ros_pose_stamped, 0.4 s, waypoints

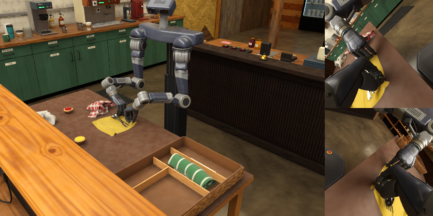R 390 -70 16, 10 3 -99, -13 99 2, 0, tips 16 46 121, 22 56 126, 4 51 123, -13 49 122, -28 51 109. L 399 61 15, 9 -3 -100, 4 100 -3, 0, tips 16 -40 124, 21 -51 126, 5 -47 124, -12 -46 122, -28 -49 109. Base. Camera 1514 1401 964, -65 -62 -44, -69 72 0
right_pose: {position: {x: 0.3901, y: -0.0702, z: 0.0156}, orientation: {x: -0.066, y: 0.996, z: 0.014, w: 0.053}}
right_gripper: {position: 0.0000}
right_thumb: {thumb_x: 0.0163, thumb_y: 0.0463, thumb_z: 0.1214}
right_index: {index_x: 0.0224, index_y: 0.0561, index_z: 0.1255}
right_middle: {middle_x: 0.0037, middle_y: 0.0510, middle_z: 0.1233}
right_ring: {ring_x: -0.0125, ring_y: 0.0492, ring_z: 0.1219}
right_little: {little_x: -0.0279, little_y: 0.0510, little_z: 0.1094}
left_pose: {position: {x: 0.3994, y: 0.0613, z: 0.0154}, orientation: {x: 0.017, y: 0.999, z: -0.014, w: 0.044}}
left_gripper: {position: 0.0000}
left_thumb: {thumb_x: 0.0159, thumb_y: -0.0395, thumb_z: 0.1237}
left_index: {index_x: 0.0214, index_y: -0.0512, index_z: 0.1259}
left_middle: {middle_x: 0.0051, middle_y: -0.0469, middle_z: 0.1243}
left_ring: {ring_x: -0.0125, ring_y: -0.0464, ring_z: 0.1219}
left_little: {little_x: -0.0280, little_y: -0.0494, little_z: 0.1094}
base: {forward: 0.0000, left: 0.0000, turn_left: 0.000}

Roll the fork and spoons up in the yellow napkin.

right_pose: {position: {x: 0.3927, y: -0.0716, z: 0.0275}, orientation: {x: -0.042, y: 0.998, z: 0.012, w: 0.052}}
right_thumb: {thumb_x: 0.0210, thumb_y: 0.0777, thumb_z: 0.1022}
right_index: {index_x: 0.0193, index_y: 0.0318, index_z: 0.1143}
right_middle: {middle_x: 0.0046, middle_y: 0.0440, middle_z: 0.1192}
right_ring: {ring_x: -0.0125, ring_y: 0.0490, ring_z: 0.1218}
right_little: {little_x: -0.0278, little_y: 0.0507, little_z: 0.1094}
left_pose: {position: {x: 0.4014, y: 0.0627, z: 0.0264}, orientation: {x: 0.018, y: 0.999, z: -0.009, w: 0.042}}
left_thumb: {thumb_x: 0.0207, thumb_y: -0.0778, thumb_z: 0.1009}
left_index: {index_x: 0.0186, index_y: -0.0263, index_z: 0.1135}
left_middle: {middle_x: 0.0049, middle_y: -0.0365, middle_z: 0.1191}
left_little: {little_x: -0.0279, little_y: -0.0499, little_z: 0.1094}
base: {forward: 0.0003, left: -0.0004, turn_left: 0.000}
